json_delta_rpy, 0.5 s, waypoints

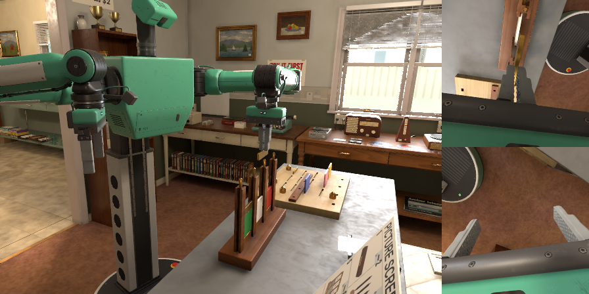R 437 -412 320, 0 0 -100, 82 -58 0, 110. L 585 51 295, 0 -1 -100, -96 -28 0, 5. Base. Camera 1106 -704 527, -66 71 -25, 73 68 1

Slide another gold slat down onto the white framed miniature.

{"right": {"position": {"x": -0.2, "y": 0.6, "z": 0.4}}, "left": {"position": {"x": 5.2, "y": -23.2, "z": -7.9}, "rotation": {"roll": -0.3, "pitch": -0.1, "yaw": 0.0}, "grip": 0.00}}
